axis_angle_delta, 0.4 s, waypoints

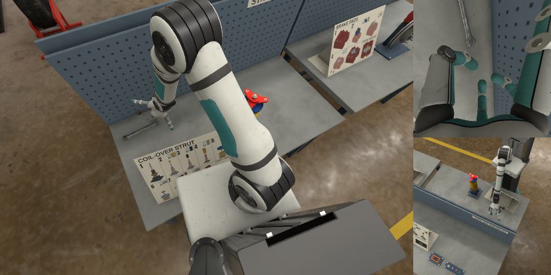R 595 228 197, 50 21 -84, 62 -77 18, 34, tips 0 -25 133, 113 -37 129, 15 21 132, -15 20 133, -113 -37 129. Base. Head -19 64. Camera 1 168 982, 42 -14 -90, -32 -95 0

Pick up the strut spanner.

position: 2.0 6.4 -6.0; rotation: -0.47 0.18 0.86 29.8; gripper: 3.4; thumb: 0.0 0.0 0.0; index: -0.1 0.0 0.0; middle: 0.0 0.0 0.0; ring: 0.0 0.0 0.0; little: 0.0 0.0 0.0
base: 0.0 0.0 0.0
